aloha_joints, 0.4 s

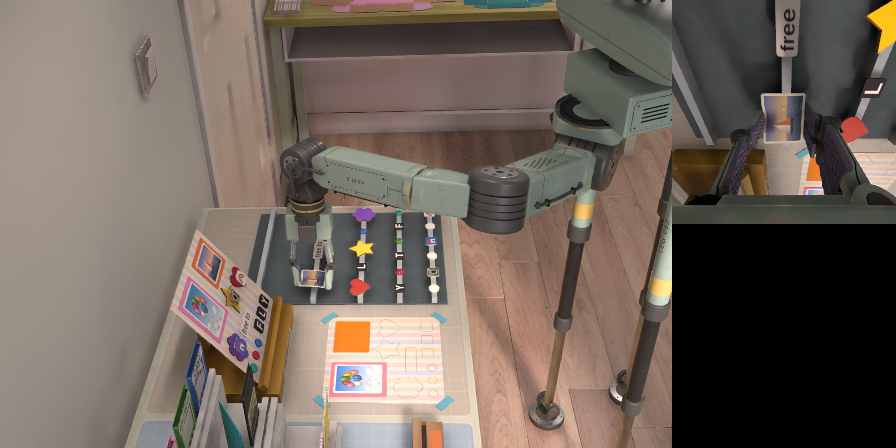R joints -38 107 94 94 80 89 57, 768 -55 27, 5 13 -99, -93 37 0, 48. Torso joints 558. Base. Camera 1050 1100 1031, -22 -77 -60, -95 32 -6
[-0.669, 1.869, 1.649, 1.646, 1.396, 1.547, 0.995, 0.40, 0.558, 0.000, 0.000, 0.000]

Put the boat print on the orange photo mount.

[-0.677, 1.866, 1.637, 1.642, 1.382, 1.547, 1.002, 0.40, 0.558, 0.000, 0.000, 0.000]
